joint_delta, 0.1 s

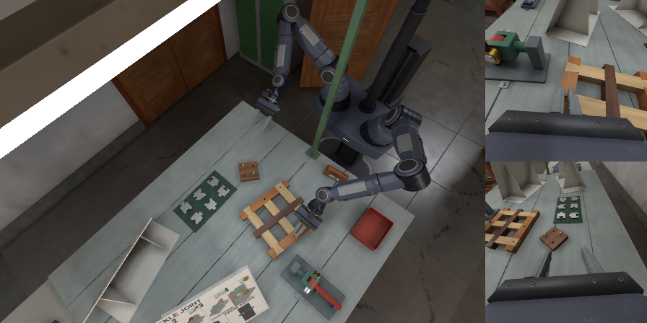R joints 72 39 71 128 43 -25 81, 506 -244 181, 79 21 -57, 26 -97 0, 60. L joints 26 60 31 87 45 -36 101, 700 257 69, 77 12 -62, 16 -99 0, 7. Torso joints 575. Base. Camera 953 365 1251, -21 -41 -89, -80 60 -8

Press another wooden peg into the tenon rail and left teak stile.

L504512500496484499509493 B500500500
